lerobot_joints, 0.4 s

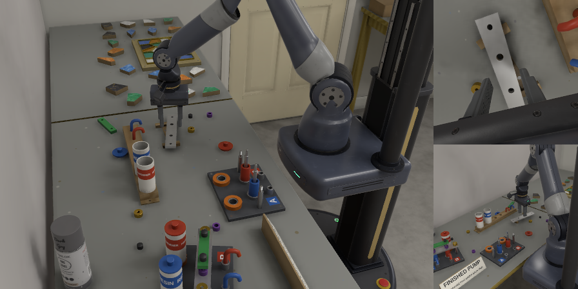R joints 28 42 88 0 50 -103, 466 -214 46, 0 0 -100, 97 -25 -1, 44. Torso joints 420. Base. Camera 702 975 808, -25 -78 -57, -96 30 2
{"j1.pos": 27.8, "j2.pos": 42.3, "j3.pos": 88.0, "j4.pos": 0.1, "j5.pos": 50.0, "j6.pos": -103.4, "grip.pos": 40, "t1.pos": 419.8, "forward.pos": 0.0, "left.pos": 0.0, "turn_left.pos": 0.0}

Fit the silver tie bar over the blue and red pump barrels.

{"j1.pos": 28.0, "j2.pos": 44.0, "j3.pos": 88.4, "j4.pos": 0.1, "j5.pos": 47.9, "j6.pos": -103.6, "grip.pos": 40, "t1.pos": 419.8, "forward.pos": 0.1, "left.pos": 0.0, "turn_left.pos": 0.0}
